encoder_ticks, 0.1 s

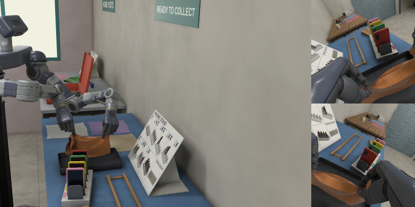R joints 21 95 -104 113 57 -105 155, 455 -119 169, 27 8 -96, 51 -86 7, 0, tips 14 40 123, 17 53 124, 7 45 63, -10 43 55, -22 42 50. L joints -3 58 -24 51 57 -80 -31, 592 -51 141, -20 -20 -96, -50 86 -7, 1, tips 16 -29 124, 19 -44 123, 6 -45 63, -10 -43 55, -22 -42 51. Torso joints 582. Base. Camera 1176 -1644 820, -19 94 -28, 98 21 4
2289,3132,862,3329,2698,858,3812,0,14,40,123,17,53,124,7,45,63,-10,43,55,-22,42,50,2017,2709,1780,2628,2691,1137,1690,1,16,-29,124,19,-44,123,6,-45,63,-10,-43,55,-22,-42,51,582,0,0,2048

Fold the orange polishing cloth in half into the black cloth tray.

2317,3143,842,3328,2673,874,3790,0,17,53,118,19,41,119,7,45,63,-10,43,55,-22,42,50,1990,2728,1790,2579,2698,1176,1677,0,16,-46,120,20,-32,117,6,-45,63,-10,-44,55,-21,-41,51,582,0,0,2048
